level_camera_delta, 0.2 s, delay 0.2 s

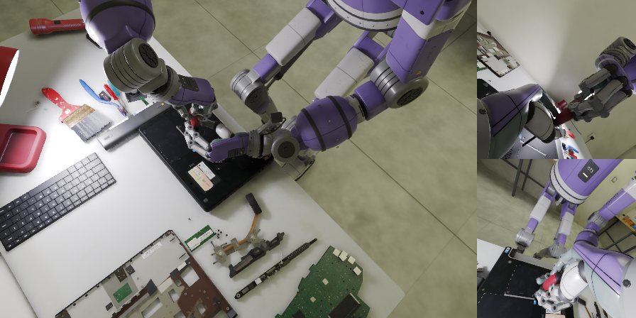R -51 632 432, -1 100 -4, 93 2 38, 12, tips 15 34 123, 23 62 125, 5 59 124, -11 43 56. L -57 681 434, -80 2 60, 60 5 80, 10, tips 16 -30 125, 21 -55 126, 4 -54 125, -10 -35 99. Base. Camera 788, 7 89 45, 100 -8 0

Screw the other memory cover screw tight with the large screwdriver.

R497504502499602496488t504528488i498484494m500488494r500499500 L500500500500500500499t500500500i500501500m500501499r500500500 B500500500
